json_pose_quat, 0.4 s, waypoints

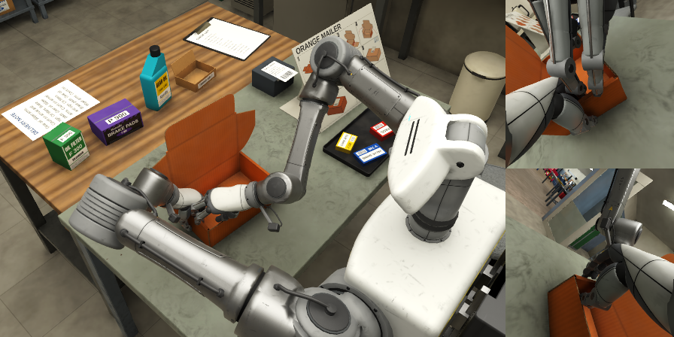R 555 24 97, 48 10 -87, 57 72 40, 41, tips 14 24 134, 28 80 138, 6 82 138, -11 44 69. L 617 40 25, 1 12 -99, 10 99 12, 7, tips 17 -41 133, 23 -65 134, 6 -65 133, -11 -65 131. Base. Camera -33 510 1087, 46 -51 -73, -75 -66 -1
{"right": {"position": [0.555, 0.024, 0.097], "rotation": [0.215, 0.350, 0.901, 0.137], "gripper": 0.041, "thumb": [0.014, 0.024, 0.134], "index": [0.028, 0.080, 0.138], "middle": [0.006, 0.082, 0.138], "ring": [-0.011, 0.044, 0.069]}, "left": {"position": [0.617, 0.040, 0.025], "rotation": [0.003, 0.050, 0.997, 0.061], "gripper": 0.007, "thumb": [0.017, -0.041, 0.133], "index": [0.023, -0.065, 0.134], "middle": [0.006, -0.065, 0.133], "ring": [-0.011, -0.065, 0.131]}, "base": [0.000, 0.000, 0.000]}

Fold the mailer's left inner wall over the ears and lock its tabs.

{"right": {"position": [0.543, -0.033, 0.132], "rotation": [0.185, 0.357, 0.909, 0.115], "gripper": 0.090, "thumb": [0.009, -0.007, 0.131], "index": [0.026, 0.100, 0.135], "middle": [0.007, 0.100, 0.135], "ring": [-0.011, 0.043, 0.071]}, "left": {"position": [0.615, 0.039, 0.032], "rotation": [0.001, 0.051, 0.997, 0.061], "gripper": 0.020, "thumb": [0.016, -0.033, 0.133], "index": [0.024, -0.074, 0.134], "middle": [0.006, -0.074, 0.133], "ring": [-0.011, -0.073, 0.131]}}
